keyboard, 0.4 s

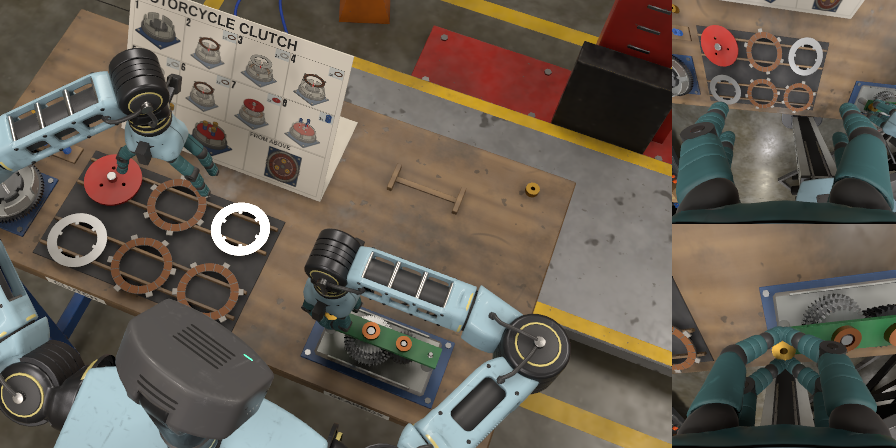R 9 1372 513, 0 100 0, 88 0 -48, 0, tips 19 -5 130, 19 3 130, -19 5 131, -19 -3 130. L -242 1158 665, 0 100 0, 96 0 -29, 112, tips 19 66 131, 19 -66 131, -19 -66 131, -19 66 131. Base. Camera 1466, 1 90 44, 100 -1 0

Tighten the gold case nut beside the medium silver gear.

R> d1 e48
